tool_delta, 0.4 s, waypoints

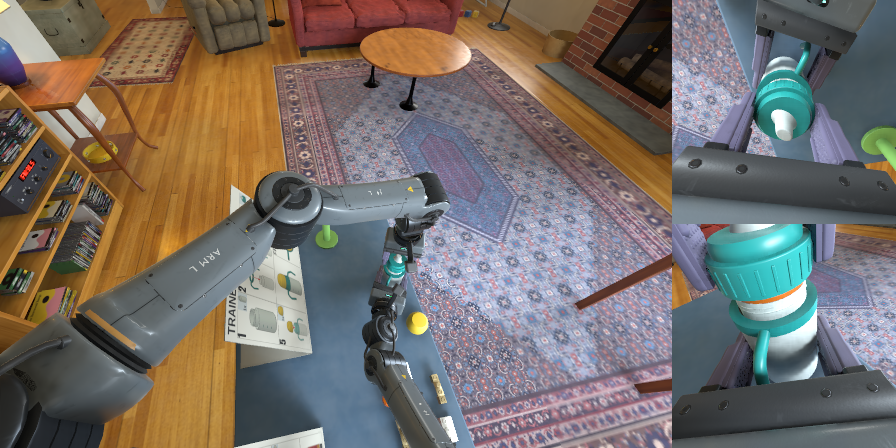R 174 774 376, 31 29 90, 95 0 -32, 63. L 174 692 378, 0 100 0, -97 0 23, 59. Head 38 54. Camera 819, 0 81 59, 100 0 0

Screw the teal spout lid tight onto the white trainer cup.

R500500500500500500490 L499499515500500500490
